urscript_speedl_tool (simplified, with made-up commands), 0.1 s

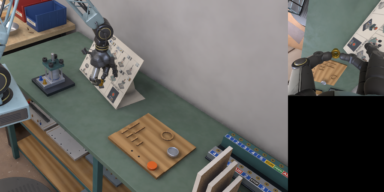R -112 989 1368, 0 100 -1, 42 1 91, 21, tips 0 -24 158, 30 95 176, 0 20 160, -30 95 176. Camera 1187, 6 61 79, 100 -10 0

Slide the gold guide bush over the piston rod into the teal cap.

speedl(in_tool([0.223, 0.042, -0.038, -0.04, -0.07, 0.27]), a=5)
rq_move(245)
set_thumb([0.000, 0.000, 0.000])
set_index([0.000, 0.000, 0.000])
set_middle([0.000, 0.000, 0.000])
set_ring([0.000, 0.000, 0.000])
